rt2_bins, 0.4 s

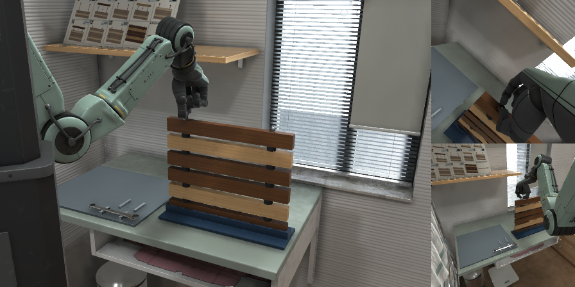R 336 -467 1044, 0 0 -100, 80 -60 0, 0, tips 19 41 129, 27 66 132, 8 53 85, -13 50 76. Base. Camera -745 -152 1342, 89 -33 -31, -34 -94 1

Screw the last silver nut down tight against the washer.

0 128 128 128 128 128 128 249 129 122 130 127 134 130 128 128 128 128 128 128 128 128 128
